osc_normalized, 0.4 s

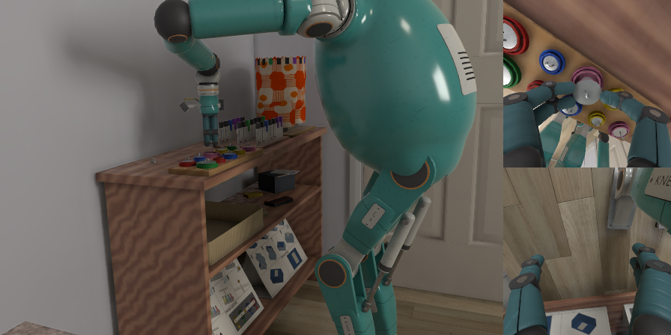R 107 -232 265, 0 1 -100, -3 100 1, 126, tips 0 -75 146, 12 74 147, -12 74 147. L 427 199 771, 0 0 -100, 62 -79 0, 32, tips 0 26 130, 12 -23 131, -12 -23 131. Base. Camera -443 1325 995, 53 -82 -20, -84 -54 -3

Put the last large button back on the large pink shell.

[0.000, 0.000, 0.000, 0.000, 0.000, 0.000, -1.00, 0.000, 0.000, 0.000, 0.000, 0.000, 0.000, 0.000, 0.000, 0.000, -0.001, 0.002, -0.072, 0.000, 0.000, 0.000, 0.73, 0.000, 0.000, 0.000, 0.000, 0.000, 0.000, 0.000, 0.000, 0.000, 0.000, 0.000, 0.000]
